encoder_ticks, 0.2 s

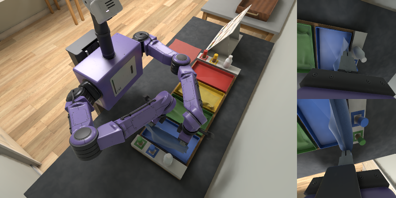R joints 117 34 72 114 -23 -111 109, 368 -104 984, -24 -13 -96, 2 -99 13, 2. L joints 93 -6 99 52 55 112 21, 554 -107 983, 0 -14 -99, -2 -99 14, 2. Torso joints 710. Base. Camera 600 -436 1800, -33 45 -83, 83 56 -3
3382,2440,2866,3343,1790,783,3291,2,3103,1981,3170,2644,2671,3320,2290,2,710,0,0,2048

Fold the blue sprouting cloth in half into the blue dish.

3365,2449,2855,3352,1762,795,3281,0,3086,1969,3167,2633,2666,3303,2303,0,710,0,0,2048
